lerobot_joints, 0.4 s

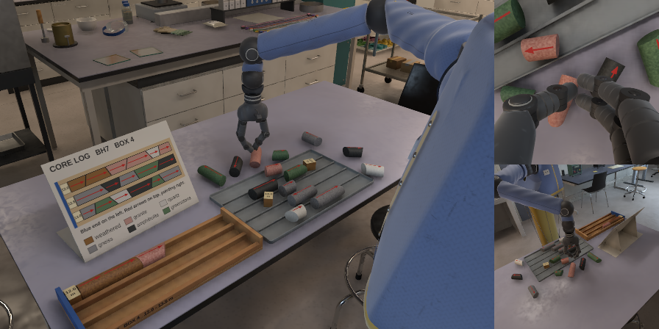R joints 95 60 -112 86 -72 3 75, 768 -579 115, 0 -1 -100, 75 66 -1, 0, tips 0 -10 177, 15 10 178, -15 10 178. Torso joints 743. Base. Camera 102 650 857, 42 -75 -51, -87 -49 0
{"j1.pos": 94.5, "j2.pos": 60.1, "j3.pos": -112.2, "j4.pos": 86.2, "j5.pos": -72.2, "j6.pos": 2.9, "j7.pos": 74.9, "grip.pos": 0, "thumb_x.pos": 0.0, "thumb_y.pos": -10.2, "thumb_z.pos": 176.6, "index_x.pos": 15.2, "index_y.pos": 9.8, "index_z.pos": 178.1, "middle_x.pos": -15.2, "middle_y.pos": 9.6, "middle_z.pos": 178.1, "t1.pos": 743.5, "forward.pos": 0.0, "left.pos": 0.0, "turn_left.pos": 0.0}

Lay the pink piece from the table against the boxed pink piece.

{"j1.pos": 93.5, "j2.pos": 60.0, "j3.pos": -112.0, "j4.pos": 83.9, "j5.pos": -71.7, "j6.pos": 2.8, "j7.pos": 76.7, "grip.pos": 32, "thumb_x.pos": 0.0, "thumb_y.pos": -36.4, "thumb_z.pos": 176.8, "index_x.pos": 15.2, "index_y.pos": 35.1, "index_z.pos": 178.1, "middle_x.pos": -15.2, "middle_y.pos": 34.9, "middle_z.pos": 178.1, "t1.pos": 743.5, "forward.pos": 0.0, "left.pos": 0.0, "turn_left.pos": 0.0}
